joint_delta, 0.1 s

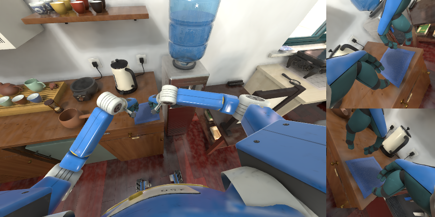R joints 48 45 -59 114 37 -68 50, 536 -49 914, 0 0 -100, 90 43 0, 31, tips 15 24 124, 21 69 126, 4 70 125. L joints 24 24 -27 116 24 -87 21, 529 73 925, 0 1 -100, -92 40 1, 32, tips 15 -22 124, 21 -69 126, 4 -70 125. Torso joints 654. Base. Head -12 52. Camera 128 -16 1438, 61 -12 -78, -20 -98 0

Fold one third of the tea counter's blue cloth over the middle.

R483490490482477522497492t500503499i500497499m500499499 L483494482467482551490491t500491498i500506498m500503499 B500500500 E501500
